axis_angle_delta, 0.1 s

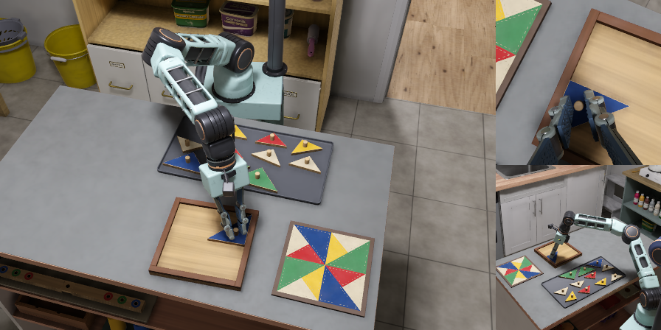R 680 71 46, 28 16 -95, 51 -86 0, 19. Camera 1375 163 1074, -66 -6 -75, -8 100 -1

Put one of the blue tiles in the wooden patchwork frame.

position: 0.0 0.0 0.3; gripper: 2.6
